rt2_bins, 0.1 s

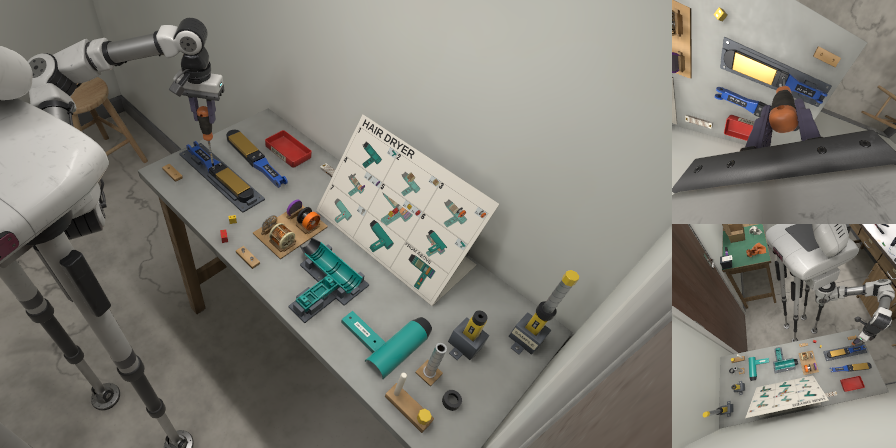R 651 -24 217, 0 0 -100, -32 95 0, 31. Base. Camera -141 -793 1021, 60 27 -75, 48 -87 7

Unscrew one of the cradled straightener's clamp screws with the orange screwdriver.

0 128 128 126 127 128 149 206 128 128 128
